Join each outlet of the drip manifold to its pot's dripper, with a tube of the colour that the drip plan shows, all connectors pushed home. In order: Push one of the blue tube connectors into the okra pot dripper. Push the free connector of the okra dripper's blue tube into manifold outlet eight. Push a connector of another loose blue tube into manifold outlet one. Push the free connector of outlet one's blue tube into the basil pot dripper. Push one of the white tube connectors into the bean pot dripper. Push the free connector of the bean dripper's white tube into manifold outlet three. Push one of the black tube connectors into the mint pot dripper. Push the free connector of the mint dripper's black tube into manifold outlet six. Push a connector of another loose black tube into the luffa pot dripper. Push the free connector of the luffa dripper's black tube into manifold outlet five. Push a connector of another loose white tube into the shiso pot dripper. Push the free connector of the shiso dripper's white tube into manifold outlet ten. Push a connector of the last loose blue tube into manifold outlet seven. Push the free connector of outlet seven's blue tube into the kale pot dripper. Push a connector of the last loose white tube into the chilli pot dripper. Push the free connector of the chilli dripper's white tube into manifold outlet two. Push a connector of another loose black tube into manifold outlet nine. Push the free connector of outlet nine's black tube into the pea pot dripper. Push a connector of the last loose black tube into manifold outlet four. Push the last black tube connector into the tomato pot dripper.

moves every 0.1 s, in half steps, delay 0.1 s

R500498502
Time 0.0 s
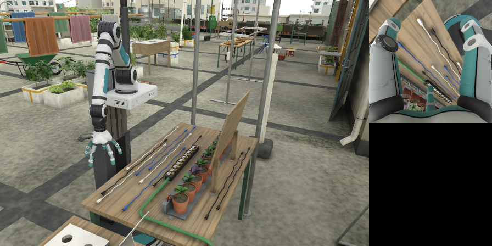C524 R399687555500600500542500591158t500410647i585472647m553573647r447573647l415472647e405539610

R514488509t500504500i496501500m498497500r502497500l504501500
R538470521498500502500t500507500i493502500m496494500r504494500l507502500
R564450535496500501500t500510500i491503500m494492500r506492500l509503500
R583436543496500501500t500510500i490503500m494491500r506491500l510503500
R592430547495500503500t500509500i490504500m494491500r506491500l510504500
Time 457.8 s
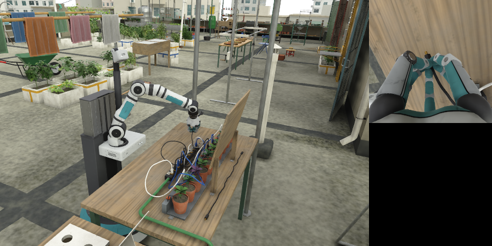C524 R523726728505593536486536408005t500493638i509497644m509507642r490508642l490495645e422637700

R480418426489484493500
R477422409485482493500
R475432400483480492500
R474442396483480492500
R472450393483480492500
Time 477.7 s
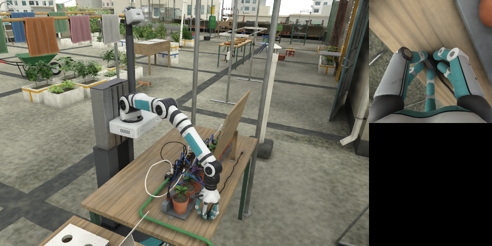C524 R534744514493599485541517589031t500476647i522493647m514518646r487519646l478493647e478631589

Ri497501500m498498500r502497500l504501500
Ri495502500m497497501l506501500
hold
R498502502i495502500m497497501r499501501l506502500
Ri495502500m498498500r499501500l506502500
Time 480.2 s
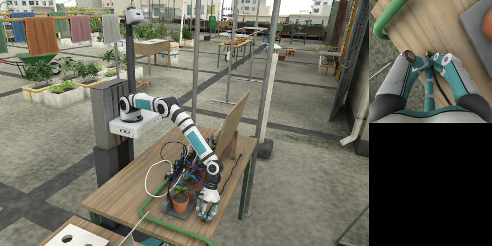C524 R532742509484593467539537584008t500492638i510496645m509509644r489509642l490495646e480630591

R498498502
R496484501
R496464501t500520483m473466455
R498442502
R500444502
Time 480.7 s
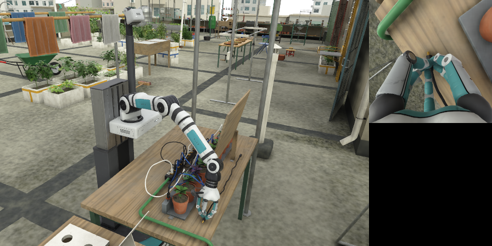C524 R532737509484593467539537585007t500493638i509498644m508509644r488508642l490495646e479624592

R499470504
hold
hold
R498498500
hold
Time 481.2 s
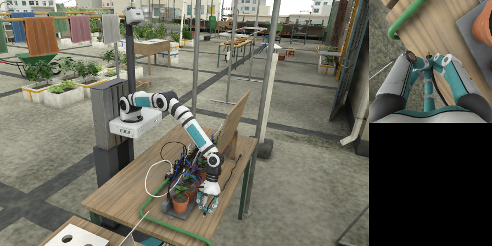C524 R532732509484593467539537585007t500493638i509498644m508509644r488508642l490495646e479622592

hold
R496498499
hold
R498498500
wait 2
R496468499
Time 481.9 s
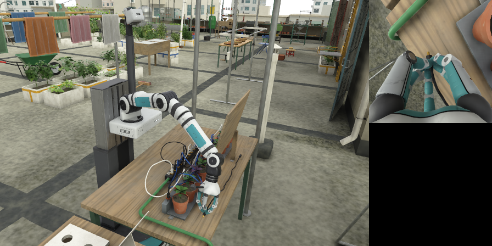C524 R532732508484593467539537585007t500493638i509498644m508509644r488508642l490495646e479622592

R495434495
R493402492
R491386494498500498500
R491376494495502495500
R491378496492504492500
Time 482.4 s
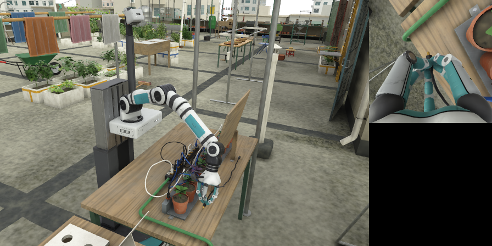C524 R530710507486593466540537584007t500493638i509498644m508509644r488508642l490495646e474607596

R493378496488506489500
R493378496488506489500
R490378498488506489500
R490378500488506489500
R490378500488506489500
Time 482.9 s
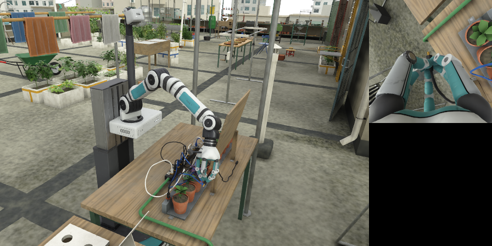C524 R529680505492590457547541578007t500493638i509498644m508509644r488508642l490495646e467592602

R490378500488504491500
R488378499488504491500
R487378501488506489500
R487380503488506489500
R487380503488504489500
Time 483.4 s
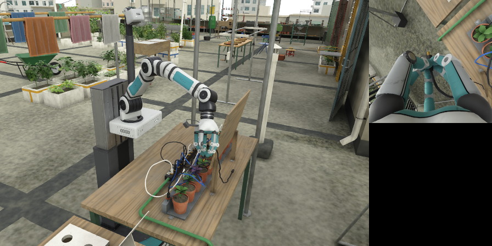C524 R526644505499584447555545570007t500493638i509498644m508509644r488508642l490495646e456578613

R487378503488504489500
R485378503488506489500
R485380505488506489500
R484380507488506489500
R482380506488504489500
